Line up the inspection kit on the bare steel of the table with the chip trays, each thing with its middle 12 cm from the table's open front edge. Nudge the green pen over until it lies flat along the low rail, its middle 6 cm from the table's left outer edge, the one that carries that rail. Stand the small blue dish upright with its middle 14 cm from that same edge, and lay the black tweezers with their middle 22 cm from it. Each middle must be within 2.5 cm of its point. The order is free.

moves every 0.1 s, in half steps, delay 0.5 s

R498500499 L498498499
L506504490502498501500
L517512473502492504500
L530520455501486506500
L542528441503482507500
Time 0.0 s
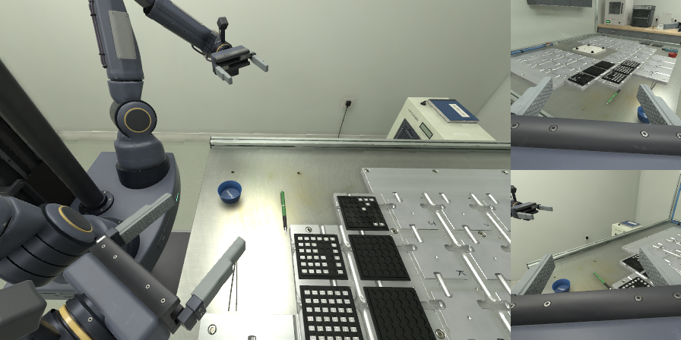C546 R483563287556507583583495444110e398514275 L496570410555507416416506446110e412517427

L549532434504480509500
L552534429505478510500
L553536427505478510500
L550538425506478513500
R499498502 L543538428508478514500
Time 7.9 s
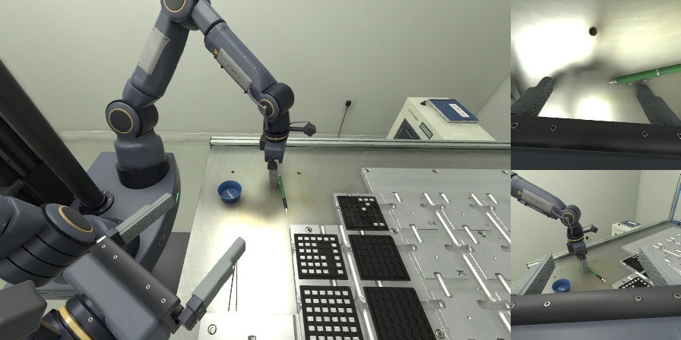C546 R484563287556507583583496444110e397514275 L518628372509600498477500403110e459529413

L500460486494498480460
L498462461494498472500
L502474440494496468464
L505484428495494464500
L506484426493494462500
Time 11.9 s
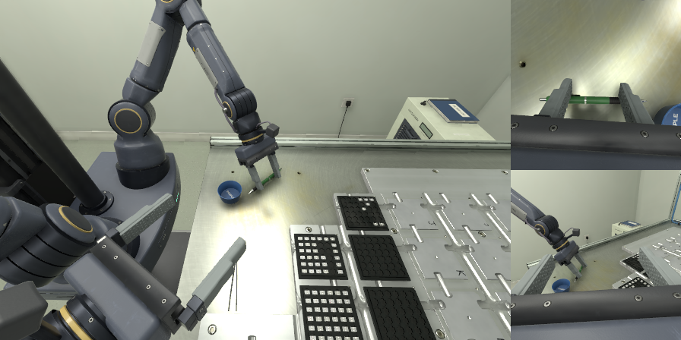C546 R484563287556507583583496444110e398514275 L510626359535585460425500434060e450530430

L477500521499532502500
L483500520500538500500e496550563
L483498520500538500500e498552560
L484498521500538500500
L487500520500538500500
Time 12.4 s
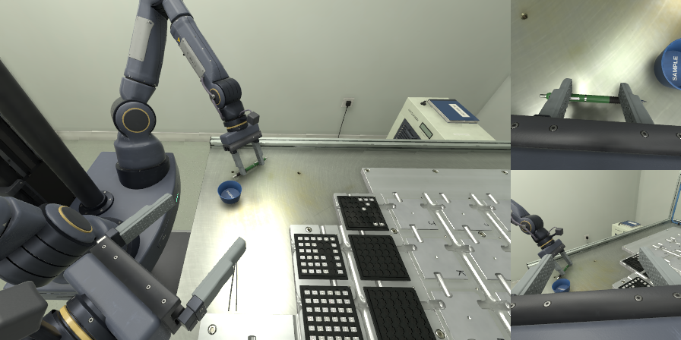C546 R484563287556507583583496444110e398514275 L498626372531586459420501440060e437528439

L489500521500538500500
L490502524500536500500
L489502521500532500500
L493502519502526501500
L498500515502516501500
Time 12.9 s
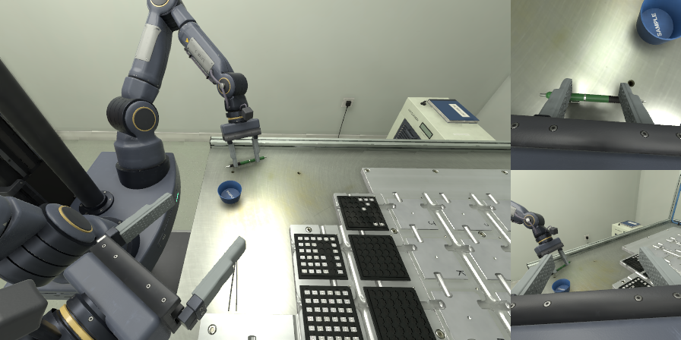C546 R484562288556507583583496444110e397514275 L494626377515586451404500471060e435540454

L498500515500508500500
L498500515
L498500515
L498500511503500499500
L498502503
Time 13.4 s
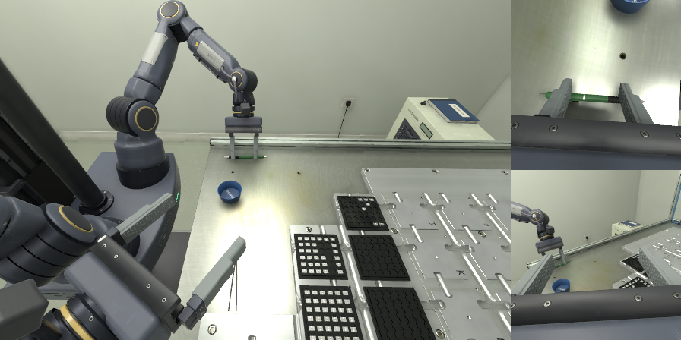C546 R484563288556507583583496444110e398514275 L492626383500586448400500500060e436550462

hold
hold
hold
hold
L498498499
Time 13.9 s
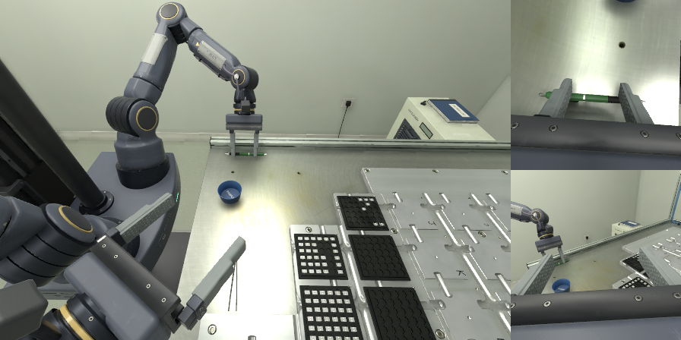C546 R484563288556507583583496444110e397514275 L492626386499586449400500502060e435552464

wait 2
L498478499500496500500e492498502
L498458496500492500530e482498505
L497446486500484500500e481496504
L494446472500478500500e482484495
L490460456500474500500e490478489
L484478443498470499500e495468478
L483488433498468499500
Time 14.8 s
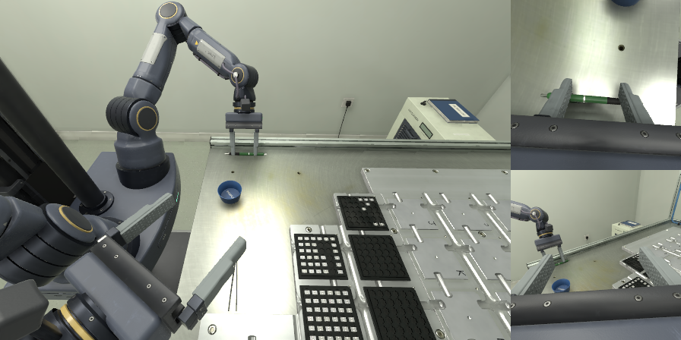C546 R484563288556507583583496444110e397514275 L492623385500586449400500500060e434551463

L481494429500468500500
L481496429500468500500
L482496432498468499500
L483496437498470499500
L485496445500474500500
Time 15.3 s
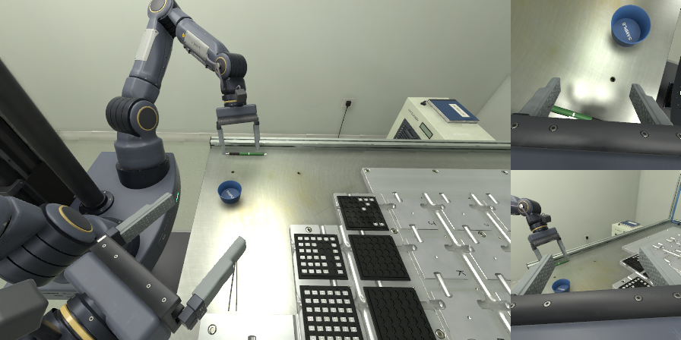C546 R484562288556507583583496444110e397514275 L489613375512586450403500477090e431546461

L488498452500478500500
L487496456498480499500
L490496468498484499500
L492498479500488500500
hold
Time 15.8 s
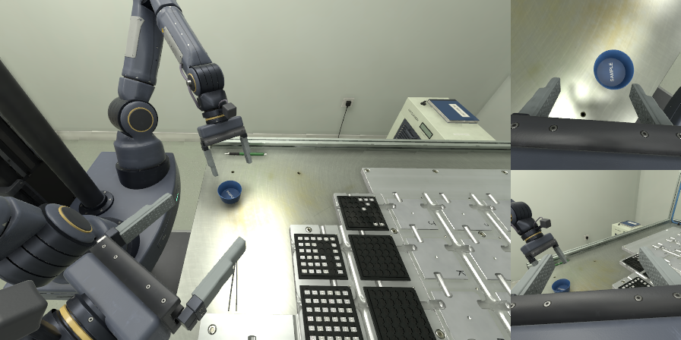C546 R484563287556507583583496444110e397514275 L485612357526586456414500450090e431529443

L499498497
hold
L497500501
L498502499
L504516493
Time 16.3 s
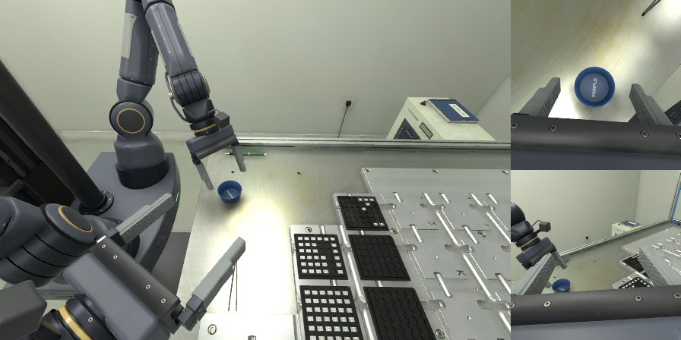C546 R484563287556507583583496444110e397514275 L482612347533586460422500437090e433523432

L509532489
L508542491
L503544495
L498540499
L497532501
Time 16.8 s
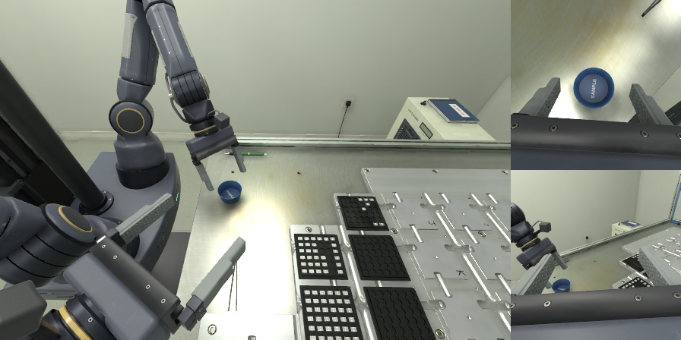C546 R483563287556507583583496444110e398514275 L483613347533586460422500437090e434523431

L497516501
L497504501
hold
L499498502500500500470
hold
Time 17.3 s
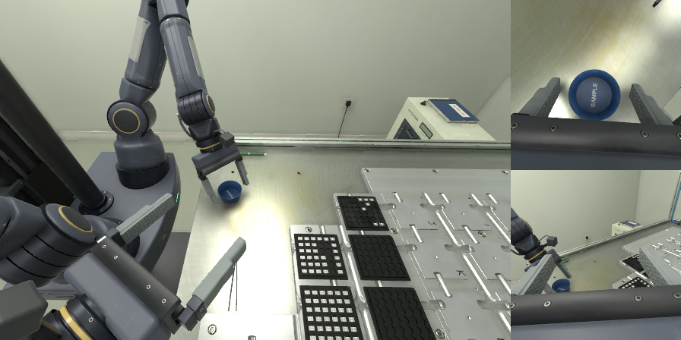C546 R484563287556507583583496444110e397514275 L484624345532586460422500437090e444525427

hold
hold
hold
L498500499500500500493
L498498499
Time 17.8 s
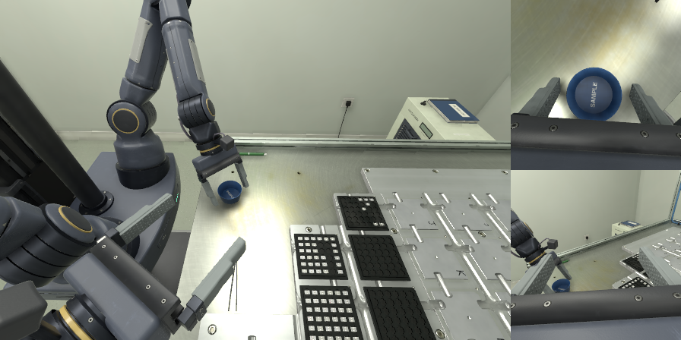C546 R484563287556507583583496444110e398514275 L484625345532586460422500437089e446525426

L499488502
L499476502
L497474501
L497478501
L500486500
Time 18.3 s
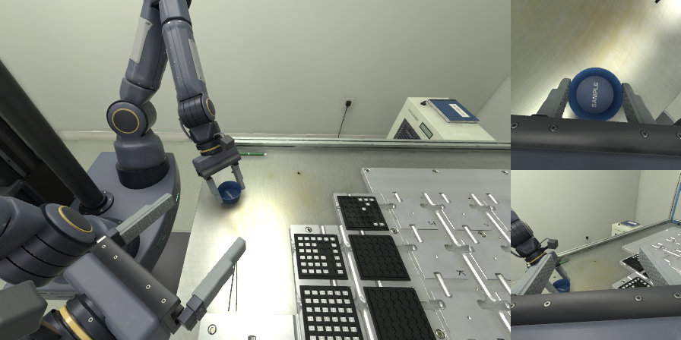C546 R484563287556507583583496444110e398514275 L484625345532586460422500437064e446525426

L500494500
hold
hold
hold
hold
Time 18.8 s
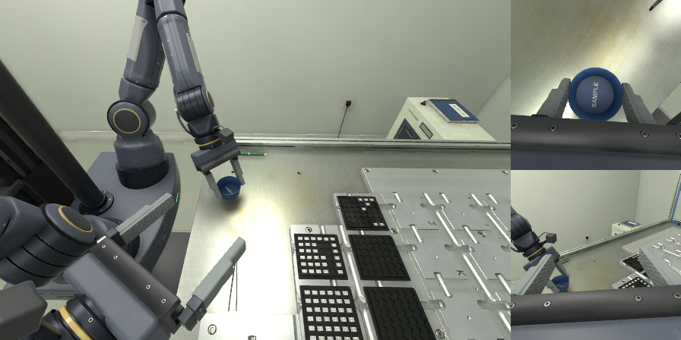C546 R484563287556507583583496444110e398514275 L484620345532586460422500437064e442525428

L497500501
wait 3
L504488517500498500500
L509478534500496500500
L519480557498494499500
L525490573500494500500
L528500579500492500500
L527508576501492498500
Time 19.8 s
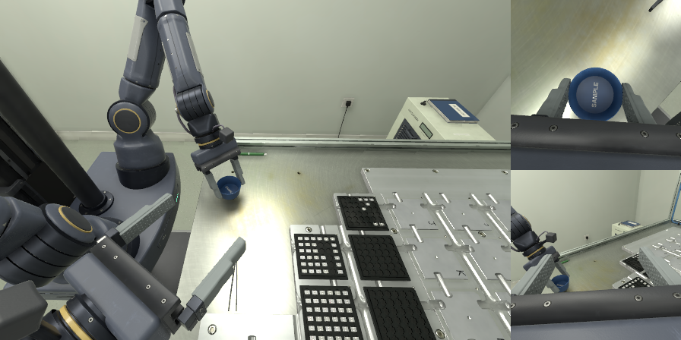C546 R484563287556507583583496444110e398514275 L484620345532586460422500437064e442525428

L517524551501494498500
L508538524500496500500
L502536508
L498526503500500500521
L497514501
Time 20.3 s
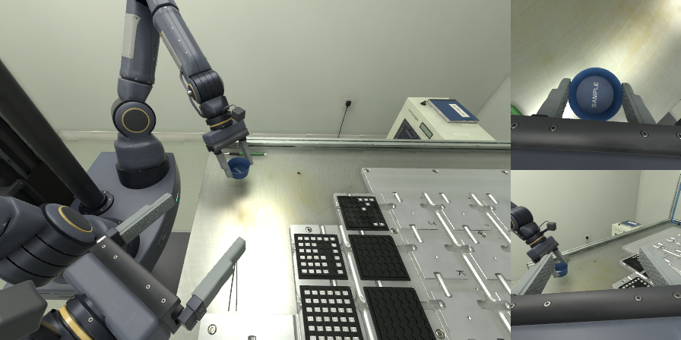C546 R484563287556507583583496444110e398514275 L491617363535586462426500432064e431524436

hold
hold
hold
hold
hold
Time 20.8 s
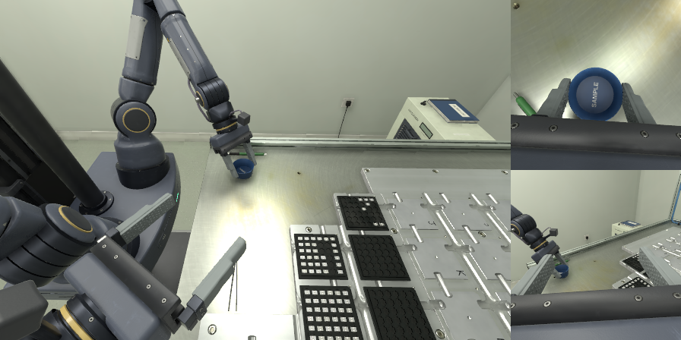C546 R484563287556507583583496444110e398514275 L493625368535586463428500431064e433526438

hold
L497476501500504500500
L498454496500510500460
L495446473498518499460
L495448447498526499460
L497468422498528499500
L495488402497528498462
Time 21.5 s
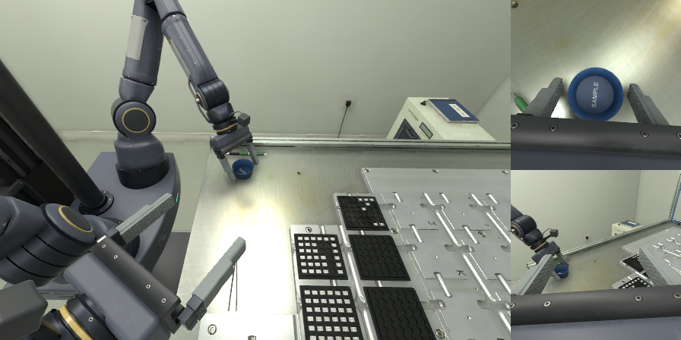C546 R484563287556507583583496444110e398514275 L493625368535586463428500431085e434526438

L495500395496528500500
L494502397497528501500
L493502399498528499500
L494500397497528498500
L494500397497528498500
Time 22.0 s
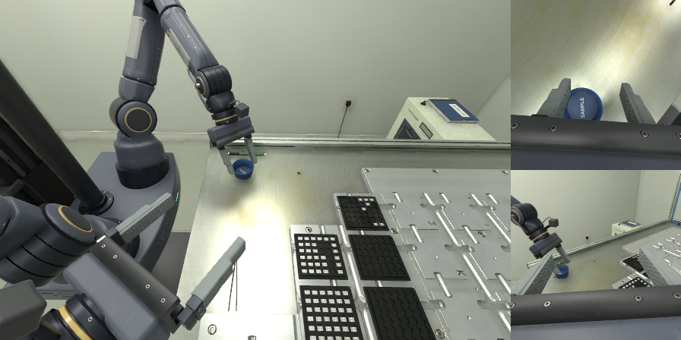C546 R483562288556507583583496444110e398514275 L492614357529585456416500445056e435529440

L494500397497526498500
L493500399497528498500
L494498401498526499500
L494498409498524499500
L495500421497522498500
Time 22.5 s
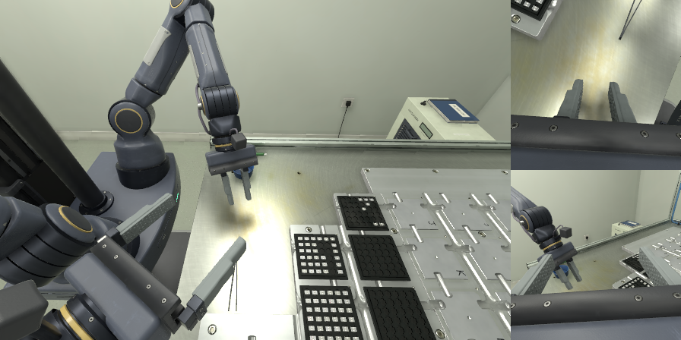C546 R484563287556507583583496444110e397514275 L491614329516584448405499469033e460537429

L496500446497516498500e522522454
L496498465498510499500
L496498483
L498498496
hold
